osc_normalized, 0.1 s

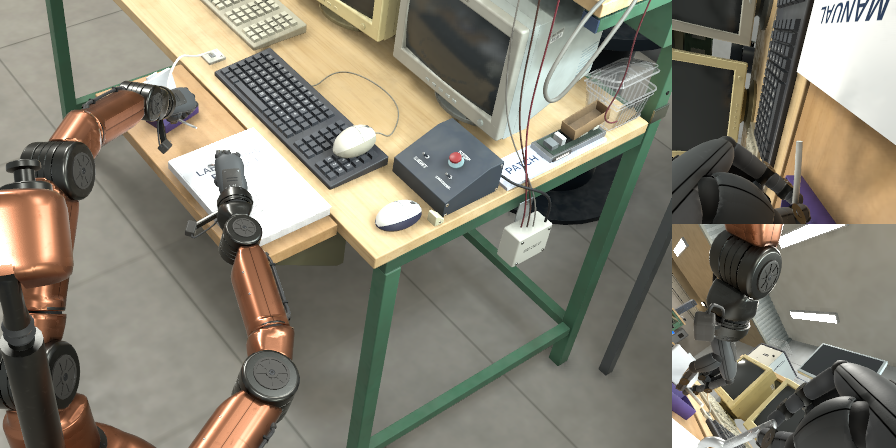R 533 435 89, 38 76 -52, 23 47 85, 0, tips 13 31 104, 14 47 105, 6 37 55, -8 35 49. L 556 640 43, 10 49 -87, -99 -4 -14, 0, tips 13 -32 104, 14 -44 105, 5 -36 56, -8 -34 50. Camera -230 -808 1399, 46 54 -71, 80 -59 8

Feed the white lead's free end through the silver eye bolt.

[-0.021, 0.030, 0.009, -0.010, 0.012, -0.060, 1.00, 0.000, 0.000, 0.000, 0.000, 0.000, 0.000, 0.000, 0.000, 0.000, 0.000, 0.000, 0.000, 0.024, -0.029, 0.020, 0.007, 0.043, -0.088, 0.99, -0.001, 0.006, 0.003, 0.000, 0.000, 0.000, 0.000, 0.000, 0.000, 0.000, 0.000, 0.000]
